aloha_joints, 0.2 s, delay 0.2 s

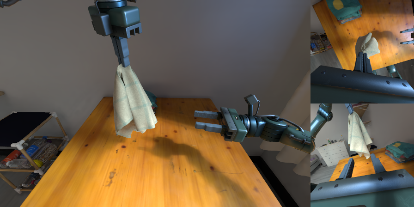R joints 61 70 -74 109 -4 40 -101, 448 -142 962, 21 98 1, 98 -21 0, 50. L joints 127 23 -90 79 -69 102 23, 477 84 1141, 22 -3 -97, -57 -81 -10, 2. Torso joints 280. Base. Head 0 32. Camera 119 0 1230, 85 0 -53, 0 -100 0
[2.215, 0.394, -1.564, 1.375, -1.199, 1.778, 0.407, 0.02, 1.073, 1.230, -1.286, 1.909, -0.063, 0.704, -1.769, 0.46, 0.280, 0.000, 0.000, 0.000, -0.002, 0.560]

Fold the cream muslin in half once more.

[2.250, 0.377, -1.614, 1.356, -1.161, 1.767, 0.643, 0.03, 1.087, 1.209, -1.287, 1.929, -0.077, 0.664, -1.745, 0.46, 0.280, 0.000, 0.000, 0.000, -0.002, 0.561]
